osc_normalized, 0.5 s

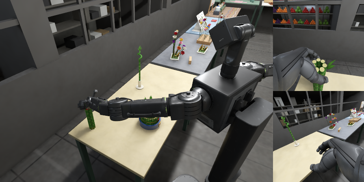R 333 -424 297, 44 63 -64, 82 -58 -1, 42, tips 13 12 105, 17 66 105, 3 67 105, -11 66 102, -23 69 92. L 711 435 234, 49 -43 -75, -66 -75 0, 58, tips 12 -4 104, 18 -74 105, 3 -74 106, -11 -75 102, -23 -75 92. Base. Camera -244 705 1022, 65 -47 -59, -60 -80 -1

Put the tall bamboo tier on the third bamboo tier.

[0.000, 0.000, 0.000, 0.000, 0.000, 0.000, -0.05, 0.000, 0.000, 0.000, 0.000, 0.000, 0.000, 0.000, 0.000, 0.000, 0.000, 0.000, 0.000, 0.000, 0.000, 0.000, 0.002, -0.002, -0.005, 0.000, 0.000, 0.000, 0.13, 0.012, -0.089, 0.000, 0.000, 0.076, 0.000, 0.000, 0.070, 0.000, 0.000, 0.000, 0.000, 0.000, 0.000, 0.000, 0.000, 0.000, 0.000]
